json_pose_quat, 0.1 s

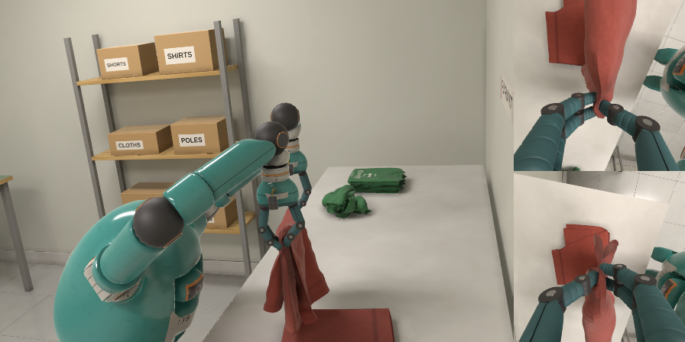R 474 -129 323, 0 0 -100, -97 -22 0, 0, tips 0 -8 143, 12 8 145, -12 8 145. L 431 111 321, 0 0 -100, -98 -22 0, 0, tips 0 7 142, 12 -9 145, -12 -10 145. Base. Camera 842 -1196 809, -35 90 -27, 94 33 -11
{"right": {"position": [0.474, -0.129, 0.323], "rotation": [0.001, -0.782, 0.623, -0.002], "gripper": 0.000, "thumb": [0.000, -0.008, 0.143], "index": [0.012, 0.008, 0.145], "middle": [-0.012, 0.008, 0.145]}, "left": {"position": [0.431, 0.111, 0.321], "rotation": [0.001, -0.781, 0.624, 0.001], "gripper": 0.000, "thumb": [0.000, 0.007, 0.142], "index": [0.012, -0.009, 0.145], "middle": [-0.012, -0.010, 0.145]}, "base": [0.000, 0.000, 0.000]}

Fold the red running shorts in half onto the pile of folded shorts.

{"right": {"position": [0.473, -0.129, 0.324], "rotation": [0.001, -0.782, 0.623, -0.003], "thumb": [0.000, 0.011, 0.131], "index": [0.012, -0.008, 0.138], "middle": [-0.012, -0.008, 0.137]}, "left": {"position": [0.430, 0.112, 0.322], "thumb": [0.000, -0.010, 0.132], "index": [0.012, 0.008, 0.137], "middle": [-0.012, 0.007, 0.137]}, "base": [-0.001, -0.017, 0.000]}
